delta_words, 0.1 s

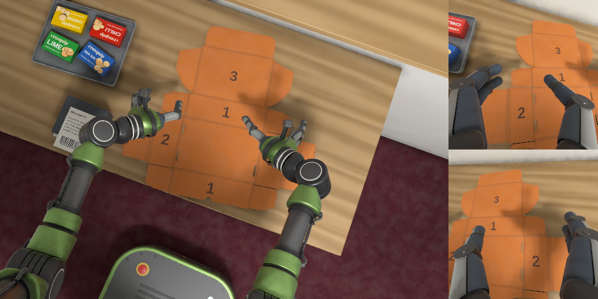R 134 1395 283, 0 73 68, 99 10 -11, 126, tips 0 -75 146, 12 74 147, -12 74 147. L -157 1399 346, 27 74 62, 95 -10 -29, 69, tips 0 44 146, 12 -42 147, -12 -42 147. Base. Camera 2309, 0 99 15, 100 0 0

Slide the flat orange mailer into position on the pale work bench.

R down 5 away 1 tipaway 0t500500500i500500500m500500500 L down 6 away 1 open 1t500500500i500499500m500499500 B500500500
